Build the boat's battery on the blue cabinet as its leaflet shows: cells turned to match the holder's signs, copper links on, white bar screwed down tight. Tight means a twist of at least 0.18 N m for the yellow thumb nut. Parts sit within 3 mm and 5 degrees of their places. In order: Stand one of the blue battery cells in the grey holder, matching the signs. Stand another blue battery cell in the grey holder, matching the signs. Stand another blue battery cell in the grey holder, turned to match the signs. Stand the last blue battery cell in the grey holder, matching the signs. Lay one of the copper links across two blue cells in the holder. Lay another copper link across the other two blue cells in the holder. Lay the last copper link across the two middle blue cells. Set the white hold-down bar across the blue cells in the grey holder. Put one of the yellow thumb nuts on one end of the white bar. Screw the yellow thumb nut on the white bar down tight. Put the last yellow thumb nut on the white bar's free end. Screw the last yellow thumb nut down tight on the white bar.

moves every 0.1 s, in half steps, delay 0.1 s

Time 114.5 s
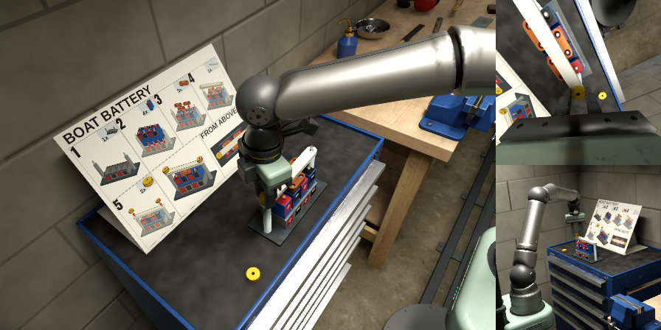C546 R500630352500600500531500405036e588555338

hold
hold
R501500498502484501500
R501500498502440501500
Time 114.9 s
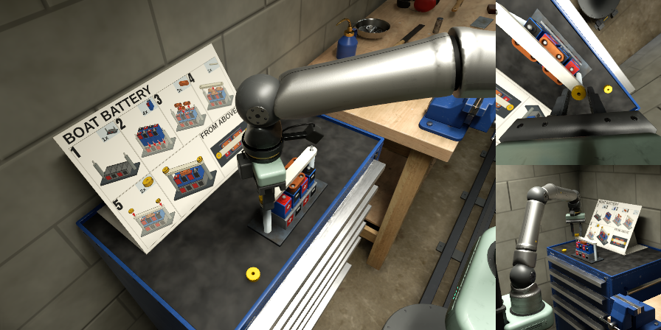C546 R500630352500600500528500404035e588555337

R500500500500400500500
R499500502500386500500
R500500500500384500500
R503500499500384500500
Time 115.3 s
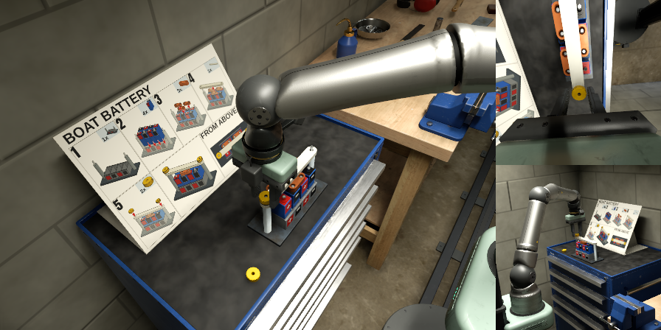C546 R500630352499600500584500445035e589555340

R500500500500384500500
R500500500502384501500
R500500500503384499500
R502500501501384498500e501504526
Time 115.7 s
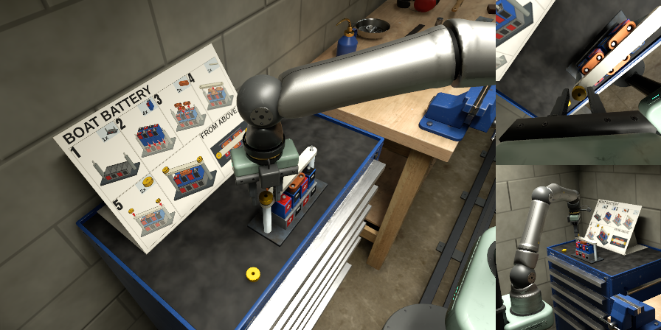C546 R500630351499600500595501531035e590555344

R500500500500384500500
R500500500500384500500
R501500498501384498500
R499500502500384500500
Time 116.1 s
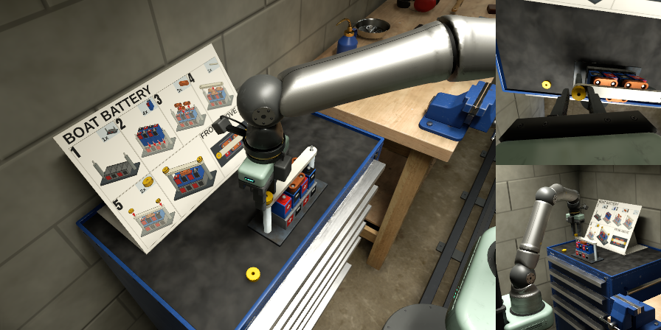C546 R501630351500600500536500593035e590556349

R499500502500384500500
R500500500502384501500
R500500500500384500500
R502500501500384500500e500510530
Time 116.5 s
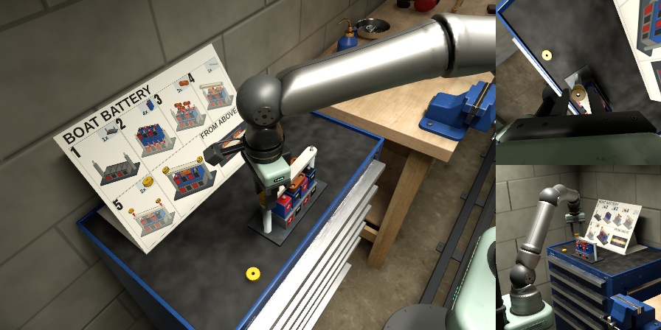C546 R500630351499600500450500586035e590557354

R499500502502384501500
R500500500502384501500
R501500498501384498500
R500500500501384498500
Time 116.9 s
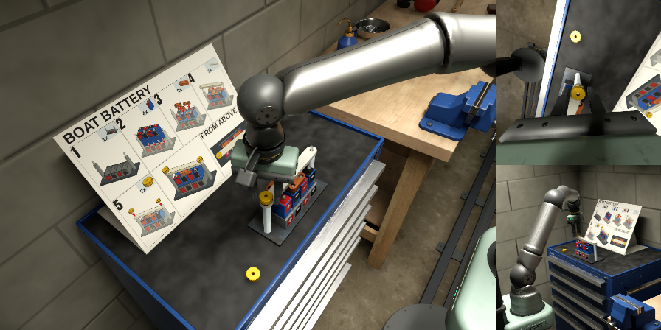C546 R501630352500600500400500504035e590560361

R497500501500384500500
R498500499500384500500e498516535
R500500500500398500500
R500500500500442500500
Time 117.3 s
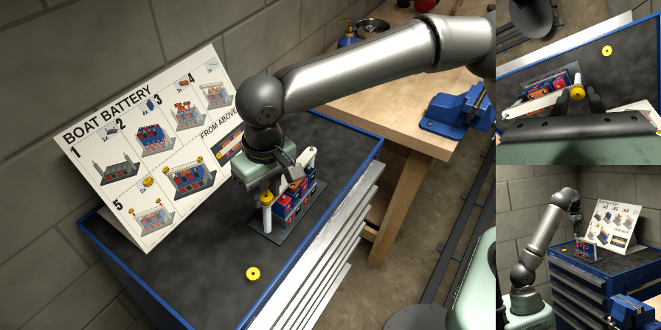C546 R500630352500600500425500434035e589562367

hold
hold
hold
R500500500500500500465
hold
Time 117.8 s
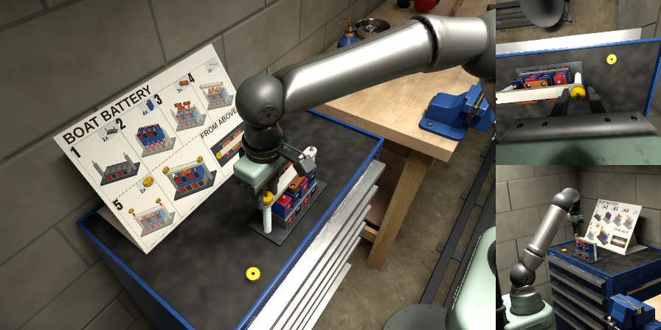C546 R500630352500600500437500423035e589563369

hold
hold
R500500500499516502500
R500500500499560502500
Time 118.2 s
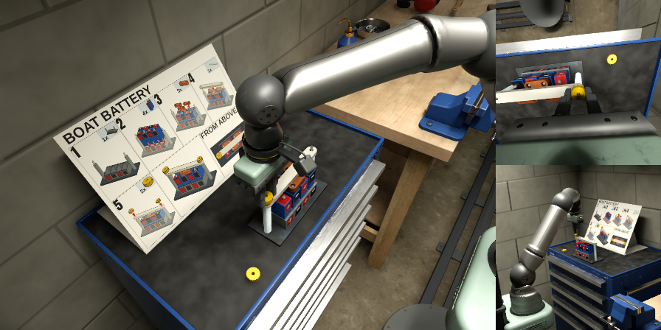C546 R500630352500600500437500423025e589563369

R500500500500598500500
R500500500500614500500
R500500500500616500500
R500500500499616502500
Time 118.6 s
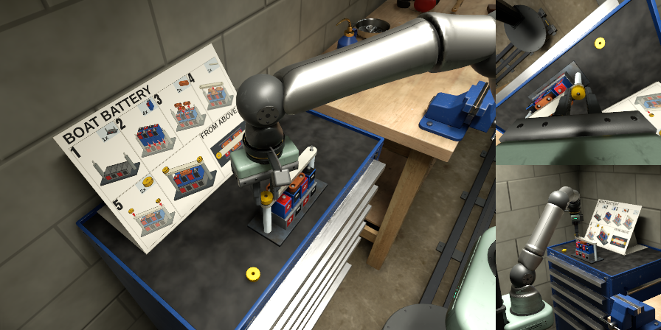C546 R501630352500600500403500476025e590560364

R500500500499616502500
R499500497499616502500
R499500497499616502500
R498500499499616502500
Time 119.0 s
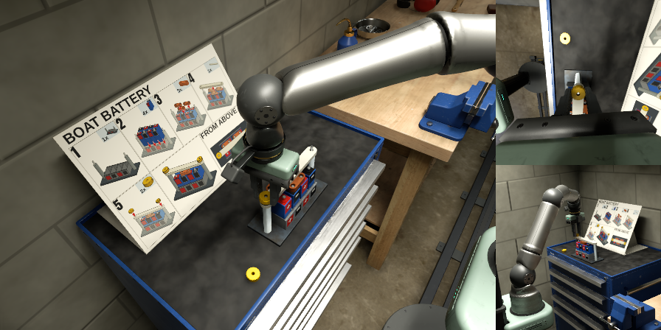C546 R501630352500600500427500569026e590557356

R498500499500618500500e501496481
R498500499500616500500
R498500499499616502500
R498500499499616502500
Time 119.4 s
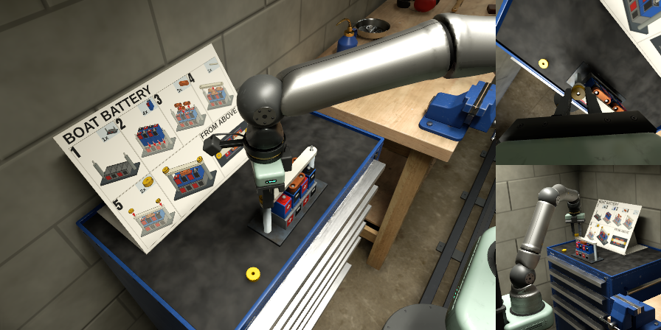C546 R501630352500600500497500600025e590556352

R498500499499616502500
R498500499499616502500
R498500499499616502500
R498500499499616502500
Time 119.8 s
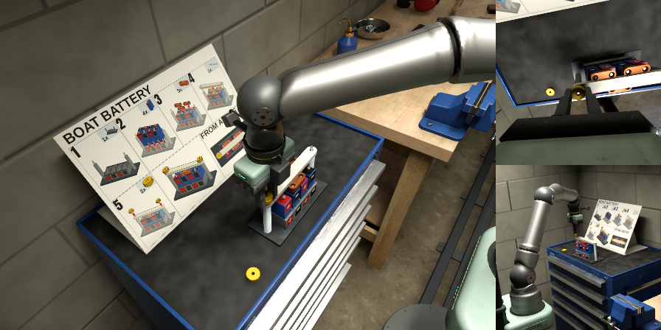C546 R501630351500600500576500565025e590555347

R498500499499616502500
R497500501499616502500
R497500501499616502500
R497500501499616502500
